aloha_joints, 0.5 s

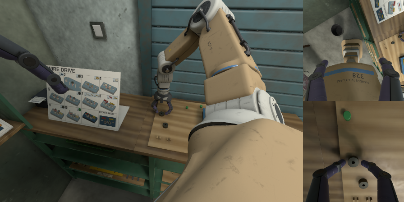R joints -43 129 -3 104 -33 16 -74, 314 -517 32, 0 0 -100, -93 -37 0, 38, tips 0 -28 146, 0 27 146. L joints 166 -19 -130 64 -2 92 -39, 280 -46 437, 0 0 -100, 0 -100 0, 126, tips 0 75 146, 0 -74 147. Torso joints 515. Base. Head -54 40. Camera 69 -73 544, 44 -62 -65, -81 -58 0
[2.899, -0.323, -2.274, 1.115, -0.029, 1.613, -0.689, 1.00, 0.000, 0.075, 0.146, 0.000, -0.074, 0.147, -0.749, 2.253, -0.050, 1.807, -0.577, 0.276, -1.294, 0.30, 0.000, -0.028, 0.146, 0.000, 0.027, 0.146, 0.515, 0.000, 0.000, 0.000, -0.948, 0.700]

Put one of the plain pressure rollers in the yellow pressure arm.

[2.898, -0.323, -2.274, 1.115, -0.029, 1.613, -0.689, 1.00, 0.000, 0.075, 0.146, 0.000, -0.074, 0.147, -0.773, 2.248, -0.042, 1.802, -0.566, 0.261, -1.293, 0.16, 0.000, -0.018, 0.146, 0.000, 0.018, 0.146, 0.515, 0.000, 0.000, 0.000, -0.947, 0.700]
